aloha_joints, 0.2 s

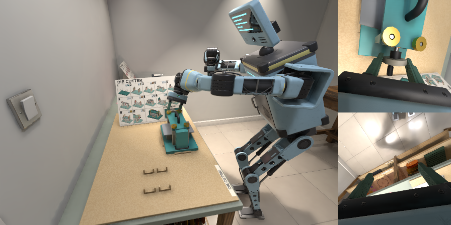R joints 107 46 -58 127 -79 114 -99, 383 -202 1041, 0 0 -100, 0 100 0, 110. L joints 121 14 -101 73 72 -96 -15, 627 150 942, 24 42 -88, 92 20 34, 54. Torso joints 410. Base. Camera 539 996 1359, 12 -89 -43, -99 -12 -3
[2.112, 0.249, -1.762, 1.281, 1.258, -1.680, -0.265, 0.49, 1.875, 0.801, -1.014, 2.212, -1.383, 1.988, -1.721, 1.00, 0.410, 0.000, 0.000, 0.000]

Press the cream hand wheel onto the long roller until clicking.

[2.112, 0.245, -1.761, 1.275, 1.260, -1.683, -0.260, 0.63, 1.875, 0.801, -1.014, 2.212, -1.383, 1.989, -1.720, 1.00, 0.410, 0.000, 0.000, 0.000]
